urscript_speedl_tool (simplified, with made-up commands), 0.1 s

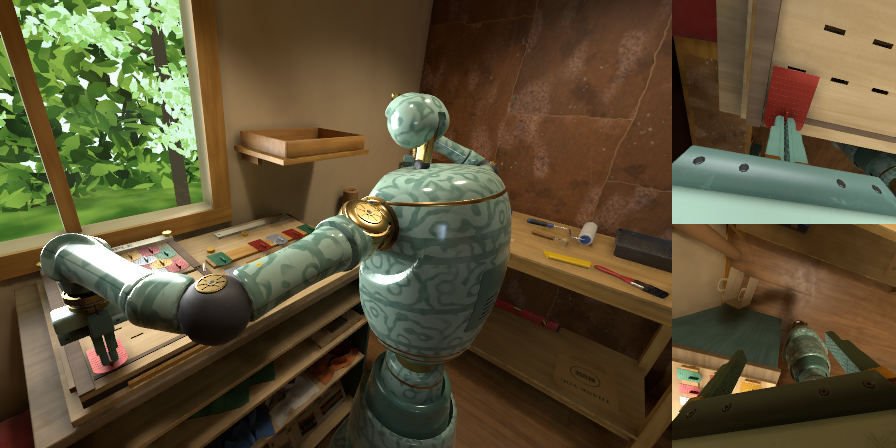R 344 326 1224, -1 100 0, 97 1 -24, 110. L -405 483 425, 3 100 -5, 69 1 72, 3. Base. Camera 567, 2 40 92, 100 -6 0

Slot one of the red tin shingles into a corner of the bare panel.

right: speedl(in_tool([0.000, 0.000, 0.000, 0.00, 0.00, 0.00]), a=5)
right: rq_move(0)
left: speedl(in_tool([0.002, 0.000, 0.036, 0.00, 0.00, 0.00]), a=5)
left: rq_move(255)
set_base([0.000, 0.000, 0.00])
